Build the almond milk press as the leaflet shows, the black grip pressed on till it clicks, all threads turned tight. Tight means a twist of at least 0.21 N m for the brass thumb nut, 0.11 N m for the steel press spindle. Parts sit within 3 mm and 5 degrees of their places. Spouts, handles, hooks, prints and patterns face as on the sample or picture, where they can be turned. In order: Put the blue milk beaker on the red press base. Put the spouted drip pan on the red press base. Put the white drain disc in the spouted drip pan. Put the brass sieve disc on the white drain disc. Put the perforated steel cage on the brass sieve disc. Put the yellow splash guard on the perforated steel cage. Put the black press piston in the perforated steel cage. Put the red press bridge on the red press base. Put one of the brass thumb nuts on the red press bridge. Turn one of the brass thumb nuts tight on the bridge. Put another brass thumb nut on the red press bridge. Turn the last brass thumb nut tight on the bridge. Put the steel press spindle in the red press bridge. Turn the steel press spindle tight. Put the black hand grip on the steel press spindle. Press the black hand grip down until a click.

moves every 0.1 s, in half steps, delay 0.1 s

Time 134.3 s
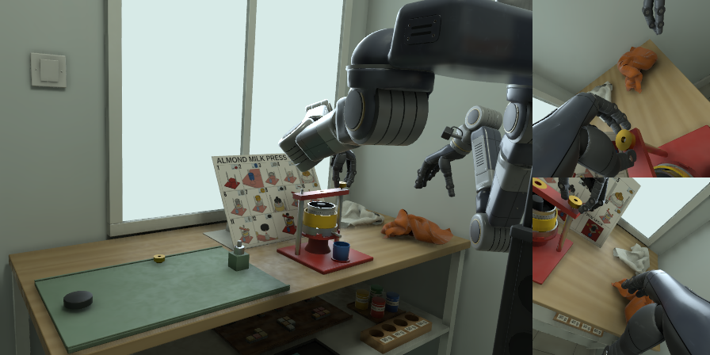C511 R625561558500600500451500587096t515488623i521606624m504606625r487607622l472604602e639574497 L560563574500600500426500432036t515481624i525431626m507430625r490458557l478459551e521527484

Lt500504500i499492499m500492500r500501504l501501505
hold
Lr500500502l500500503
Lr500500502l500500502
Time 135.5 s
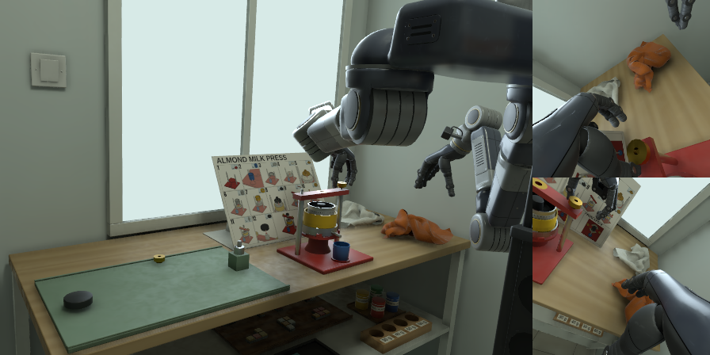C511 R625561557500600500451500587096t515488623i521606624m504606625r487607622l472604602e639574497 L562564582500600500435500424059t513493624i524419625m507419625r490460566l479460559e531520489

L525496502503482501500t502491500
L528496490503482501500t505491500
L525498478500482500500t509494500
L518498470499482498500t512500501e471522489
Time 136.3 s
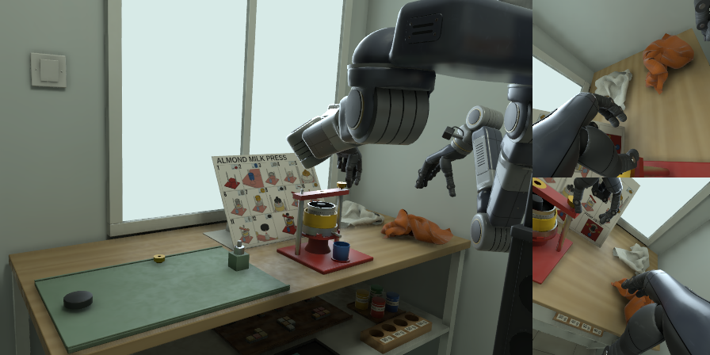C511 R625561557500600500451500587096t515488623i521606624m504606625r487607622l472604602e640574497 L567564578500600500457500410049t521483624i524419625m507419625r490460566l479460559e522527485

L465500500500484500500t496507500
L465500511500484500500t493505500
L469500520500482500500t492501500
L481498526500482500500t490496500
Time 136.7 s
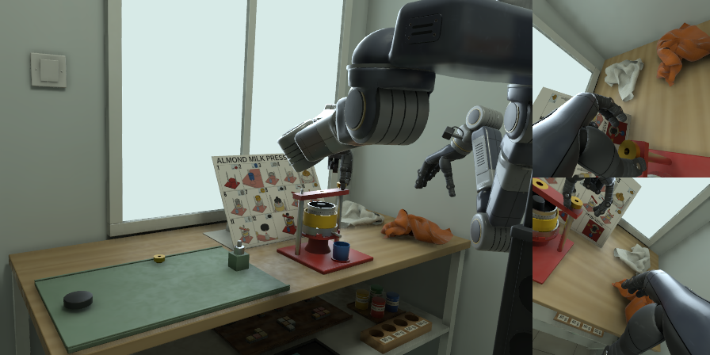C511 R625561557500600500450500587096t515488623i521606624m504606625r487607622l472604602e640574497 L560564579500600500470500405062t522495624i524419625m507419625r490460566l479460559e521526484

L496496526500484500500t492492500
L511496521503484501500t495491500
L523496512503482501500t499491500
L527498501500482500500t503494500
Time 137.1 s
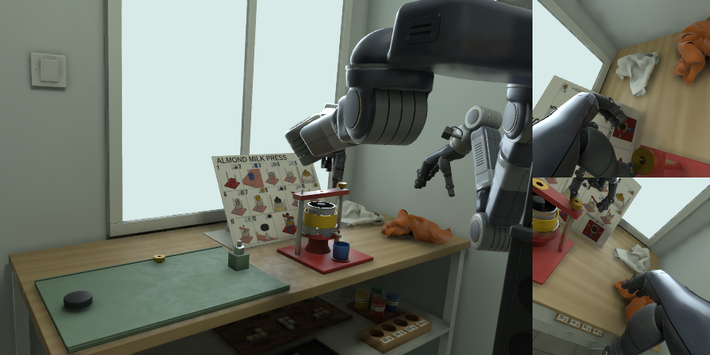C511 R625561558500600500450500587096t515488623i521606624m504606625r487607622l472604602e639574497 L559564585499600500483500402057t508491624i524419625m507419625r490460566l479460559e526523487

L529496492500482500500t507494500
L531496480502482499500t511498501
L525498472501484497500t514504502
L509502466499482498500t514512503
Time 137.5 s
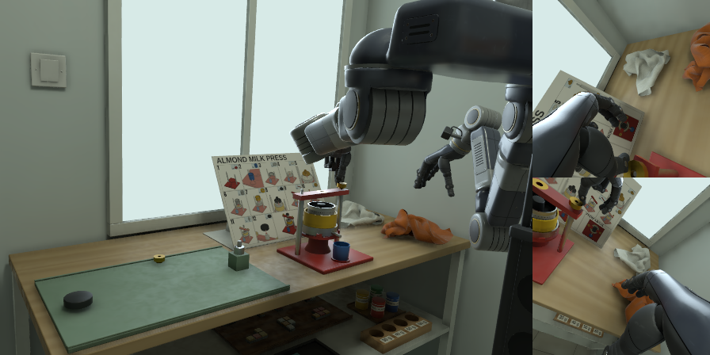C511 R625561558500600500450500587096t515488623i521606624m504606625r487607622l472604602e640574497 L563563584500600501495501400039t508473622i524419625m507419625r490460566l479460559e527524487

L489506465498480501500t510517502
L471504473498482501500t503516501
L463500486500482500500t499511500e478498494
L462500497500482500500t496506500
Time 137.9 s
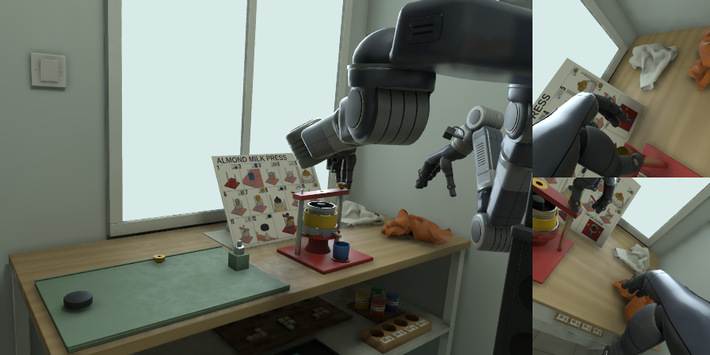C511 R625560557500600500451500587096t515488623i521606624m504606625r487607622l472604602e640574497 L561564578500600500509500400056t524490625i524419625m507419625r490460566l479460559e522526485

L467498505500484500500t494501500
L476498515500484500500t494497500
L485498520501482502500t493493500
L497496523501482502500t495490500
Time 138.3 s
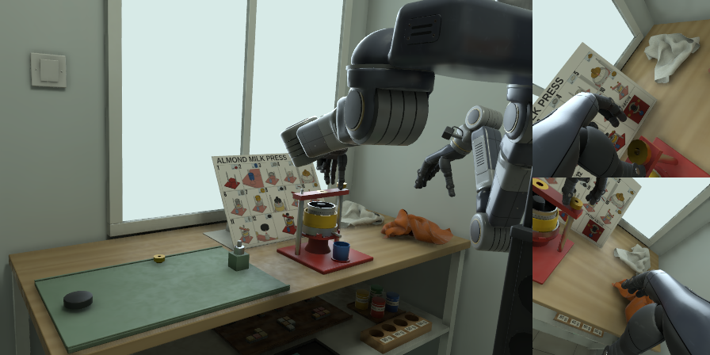C511 R625561557500600500450500587096t515488623i521606624m504606625r487607622l472604602e640574497 L554564580500600500522500403065t517499624i524419625m507419625r490460566l479460559e524524486

L511496521500484500500t499488500
L524496516502484499500t503488500
L533496505502482499500t507490500
L536498493502482499500t510495501
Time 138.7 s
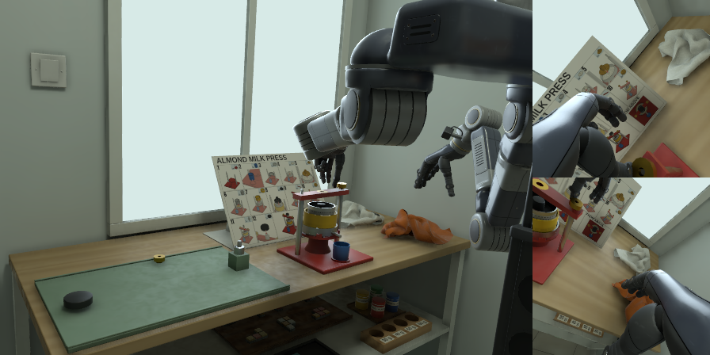C511 R624561557500600500450500587096t515488623i521606624m504606625r487607622l472604602e639574497 L555564585499600500535500406051t507484623i524419625m507419625r490460566l479460559e532520489

L533498481502484499500t511502501
L521500469500484500500t510509502
L506502463500482500500t506514502
L487502464500482500500t500516501
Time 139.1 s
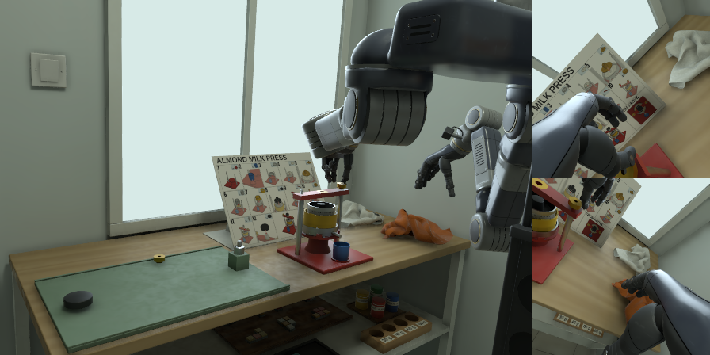C511 R625561558500600500451500587096t515488623i521606624m504606625r487607622l472604602e640574497 L560563582500600500547500412043t521477624i524419625m507419625r490460566l479460559e532521489

L474502470500482500500t497514500
L466502478498482501500t493510500
L463500490498482501500t491504500
L468498501500484500500t491498500
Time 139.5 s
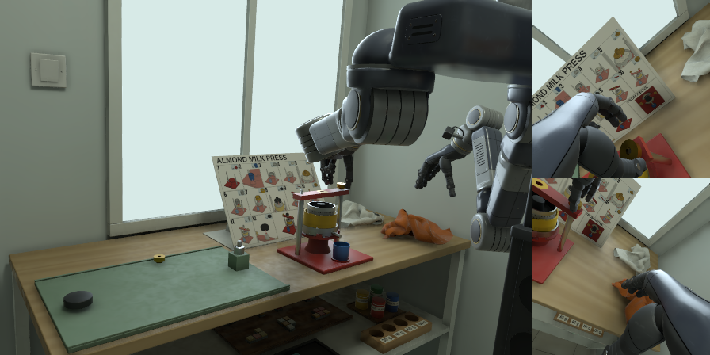C511 R625561557500600500450500587096t515488623i521606624m504606625r487607622l472604602e640574497 L555564577500600500559500419063t521496624i524419625m507419625r490460566l479460559e529523488

L474498511500484500500t492493500
L486498519500484500500t495491500
L501498523500484500500t499491500
L514496522501482502500t503492501
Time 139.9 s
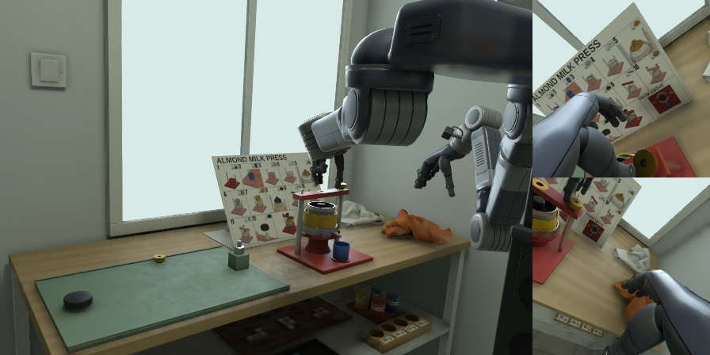C511 R625561557500600500450500587096t515488623i521606624m504606625r487607622l472604602e640574497 L550564580500600499569500427059t508493624i524419625m507419625r490460566l479460559e535519489

L522496516503482501500t507493501
L533498505502484499500t510497501
L533500490500484500500t511503501
L531500476500482500500t509508501
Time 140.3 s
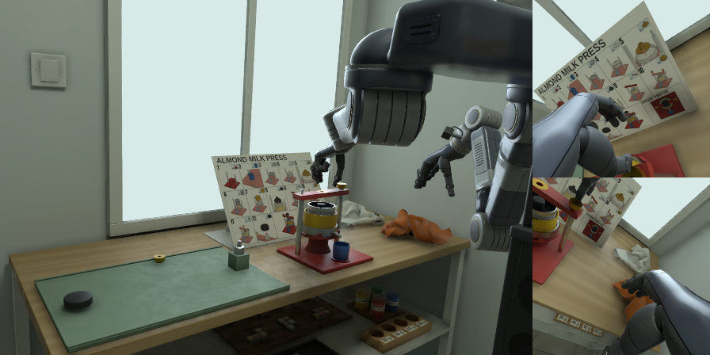C511 R625561558500600500450500587096t515488623i521606624m504606625r487607622l472604602e640574497 L553563583500600500577500437044t512477624i524419625m507419625r490460566l479460559e549514491

L518500466500482500500t505511501
L504500459500482500500t500512501
L499500459500486500500t497509500
L513500466500494500500t495505500
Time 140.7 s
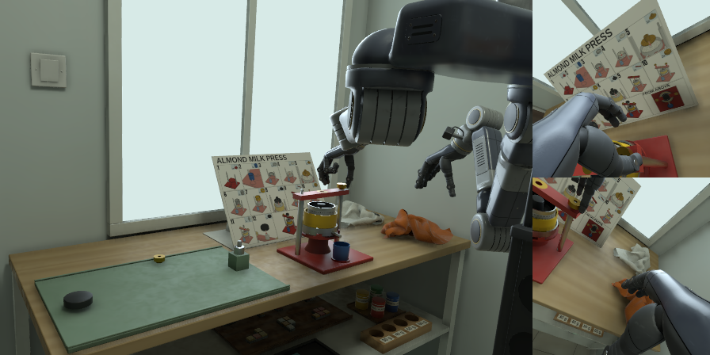C511 R625561557500600500451500587096t515488623i521606624m504606625r487607622l472604602e640574497 L557564577500600500585500448055t522489625i524419625m507419625r490460566l479460559e545517490

L523500477t495501500
L517498488t497497500
hold
L500498496
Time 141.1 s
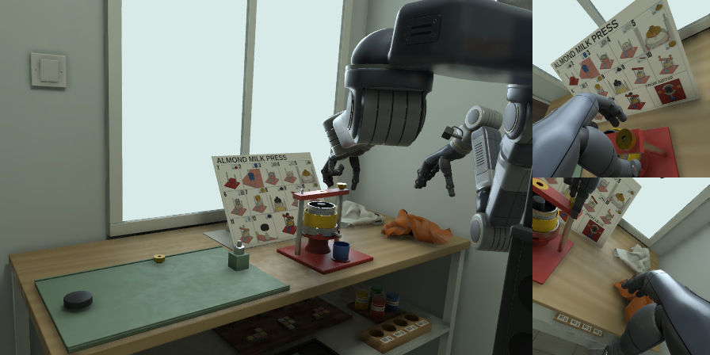C511 R625561557500600500450500587096t515488623i521606624m504606625r487607622l472604602e640574497 L560564573500600500586500449056t516490625i524419625m507419625r490460566l479460559e545519490

hold
hold
L483498505
L467498514
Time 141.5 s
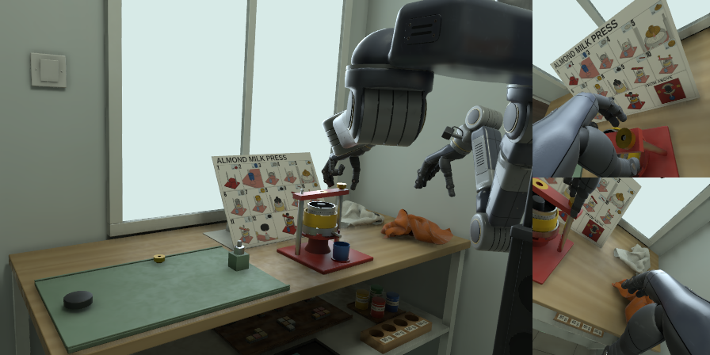C511 R625561557500600500450500587096t515488623i521606624m504606625r487607622l472604602e640574497 L560564573500600500586500449055t516489625i524419625m507419625r490460566l479460559e545519490

L464498503e477494501
L468498488
L467498488t498495499
L467498499t498493499
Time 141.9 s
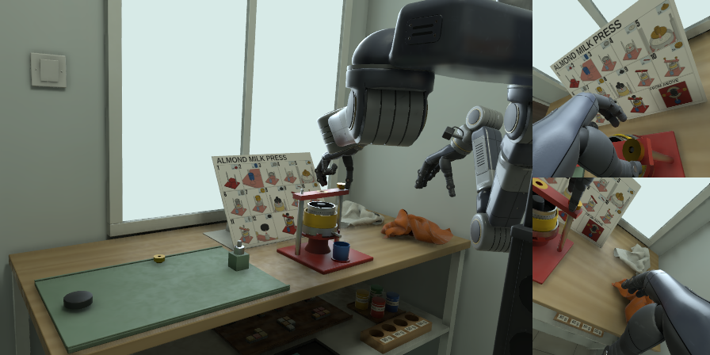C511 R625561557500600500451500587096t515488623i521606624m504606625r487607622l472604602e640574497 L553564574500600500586500449060t516494625i524419625m507419625r490460566l479460559e538519490

L473498514t499491500
L484498524t501490500
L502498530t504491500
L516498528t506494500
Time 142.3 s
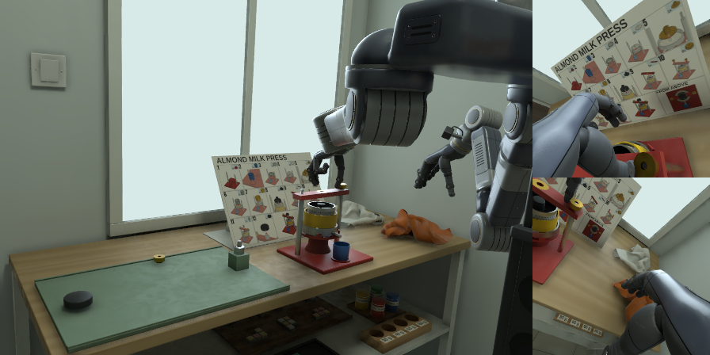C511 R625561557500600500450500587096t515488623i521606624m504606625r487607622l472604602e640574497 L548564577500600499586500449052t510486624i524419625m507419625r490460566l479460559e544515491

L526498515t507498501
L522498501t507503501
Lt506507501
Lt504510501
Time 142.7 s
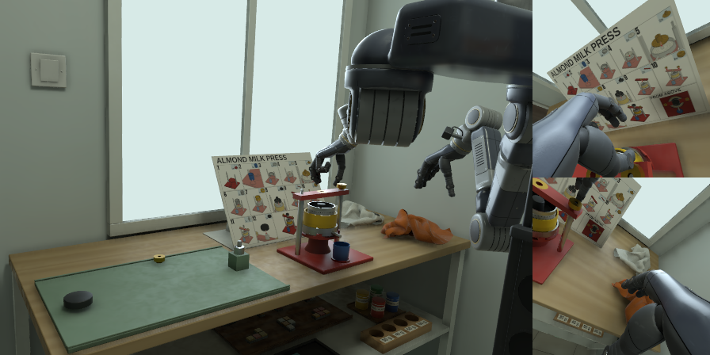C511 R625561558500600500450500587096t515488623i521606624m504606625r487607622l472604602e640574497 L551563581500600499586500449043t516477624i524419625m507419625r490460566l479460559e554511490

Lt501512501
Lt500512501
Lt498513500
Lt497513500
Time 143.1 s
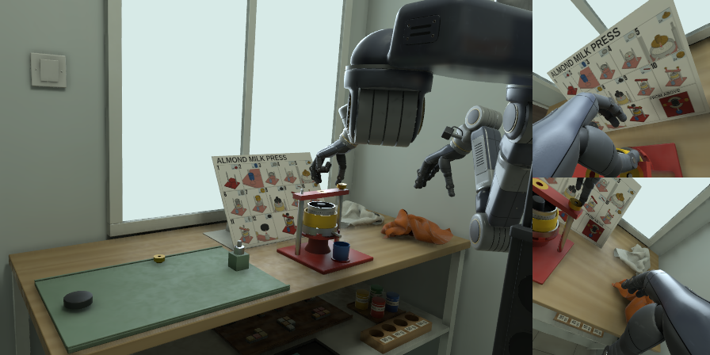C511 R625561557500600500450500587096t515488623i521606624m504606625r487607622l472604602e640574497 L551563581500600500586500449047t520481624i524419625m507419625r490460566l479460559e554511490

Lt495514500
Lt494514500
Lt493515499
Lt492515499
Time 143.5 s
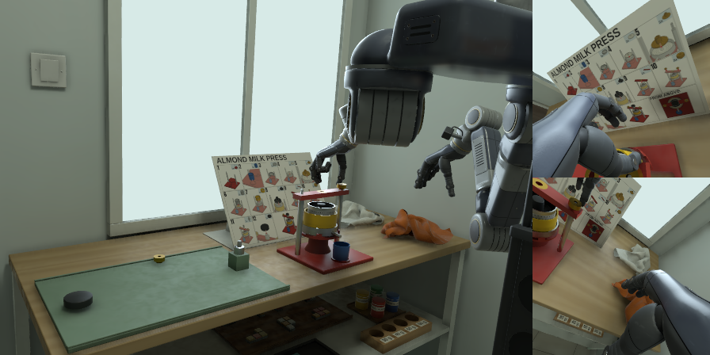C511 R625561558500600500450500587096t515488623i521606624m504606625r487607622l472604602e640574497 L551563582500600500586500449050t520484625i524419625m507419625r490460566l479460559e554511490

Lt491515499
Lt490516499
L509502490500504500500t489516499
L522502495500518500500t488517498
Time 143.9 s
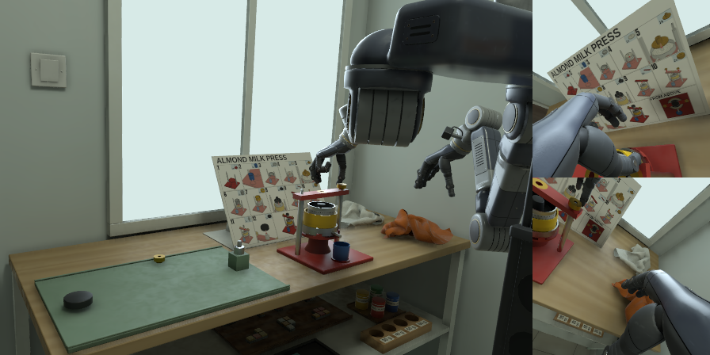C511 R625561558500600500450500587096t515488623i521606624m504606625r487607622l472604602e640574497 L551563582500600500586500449051t520485624i524419625m507419625r490460566l479460559e553511491

L533504495500528500500t487517498
L533504481500522500500t486517498
L520502471500512500500
L503500468500508500500t493502499
